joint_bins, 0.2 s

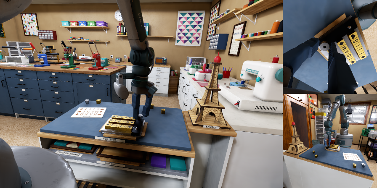R joints 5 38 110 4 35 -60, 534 -34 65, -4 5 -100, -79 62 6, 30. Torso joints 206. Base. Camera 11 -259 340, 89 35 -30, 38 -92 3

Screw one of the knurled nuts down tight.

128 128 128 118 130 51 85 128 128 128 128
